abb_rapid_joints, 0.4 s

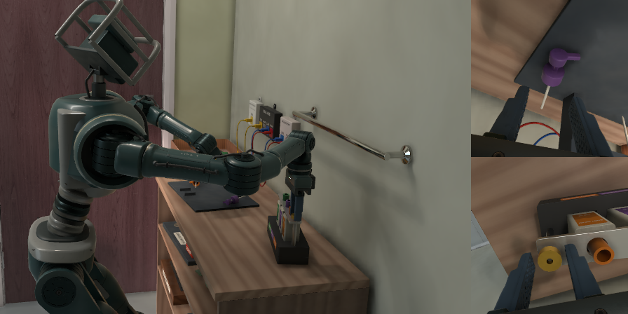R joints 84 27 -80 73 -97 96 -128, 558 -158 150, 0 -1 -100, 13 99 -1, 35. L joints 86 64 -105 113 -137 68 -91, 508 341 80, 53 24 -81, -43 90 -1, 45. Torso joints 380. Base. Camera -46 -1569 689, 28 93 -24, 96 -27 5
T_ROB_R: MoveAbsJ [84.4,27.4,-79.8,73.3,-97.3,96.1,-127.6], vmax, fine, tool0;
T_ROB_R: g_MoveTo 35.0;
T_ROB_L: MoveAbsJ [86.0,64.3,-105.4,113.4,-136.7,68.0,-91.1], vmax, fine, tool0;
T_ROB_L: g_MoveTo 45.2;
Set_torso [379.5];
Set_base [0.0,0.0,0.0];

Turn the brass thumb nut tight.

T_ROB_R: MoveAbsJ [85.0,27.7,-80.8,73.7,-96.7,95.3,-158.1], vmax, fine, tool0;
T_ROB_R: g_MoveTo 15.8;
Set_base [-0.1,0.1,0.0];
